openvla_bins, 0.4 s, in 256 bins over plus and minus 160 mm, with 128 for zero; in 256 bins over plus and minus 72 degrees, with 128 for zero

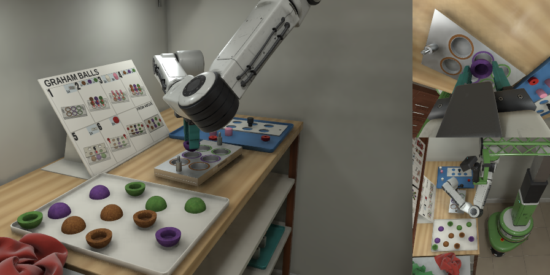R -43 11 1144, 1 95 32, -27 -30 91, 49. Base. Camera 448, -1 -95 -32

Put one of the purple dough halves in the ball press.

129 136 133 128 128 128 120 128 128 128
